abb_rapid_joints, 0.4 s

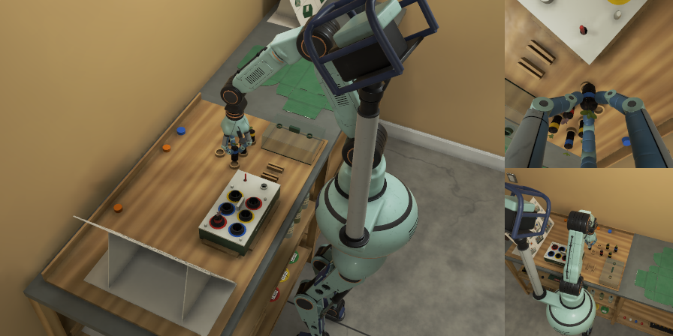R joints -5 18 119 -1 38 -7, 415 36 992, 0 0 -100, 98 22 0, 21, tips 0 -18 146, 16 9 146, -16 9 146. Torso joints 314. Base. Camera -213 1238 2313, 29 -63 -72, -90 -44 2
MoveAbsJ [-5.0,18.4,118.7,-0.7,37.9,-6.9], vmax, fine, tool0;
g_MoveTo 20.9;
Set_thumb [0.0,-18.1,146.1];
Set_index [15.9,9.0,146.1];
Set_middle [-16.4,9.5,146.0];
Set_torso [313.6];
Set_base [0.0,0.0,0.0];

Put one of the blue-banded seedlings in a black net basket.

MoveAbsJ [-17.9,11.7,122.5,-2.3,41.1,7.2], vmax, fine, tool0;
g_MoveTo 6.5;
Set_thumb [0.0,-8.4,141.7];
Set_index [3.8,2.5,139.8];
Set_middle [-4.3,3.0,139.8];
Set_base [0.0,0.3,0.0];
